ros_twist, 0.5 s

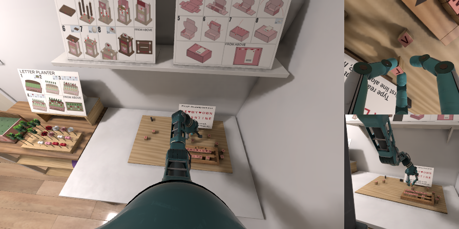R 601 -69 58, 12 -4 -99, -17 98 -6, 25, tips 0 -18 152, 22 13 152, -17 10 153. Base. Camera 107 7 844, 64 6 -76, 9 -100 0

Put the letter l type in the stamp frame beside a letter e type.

twist: {linear: {x: 0.004, y: -0.069, z: 0.099}, angular: {x: 0.39, y: -0.19, z: -1.42}}
gripper: {position: 0.010}
thumb: {thumb_x: 0.000, thumb_y: 0.000, thumb_z: 0.000}
index: {index_x: 0.000, index_y: 0.000, index_z: 0.000}
middle: {middle_x: 0.000, middle_y: 0.000, middle_z: 0.000}
cmd_vel: {linear: {x: 0.000, y: 0.000}, angular: {z: 0.000}}
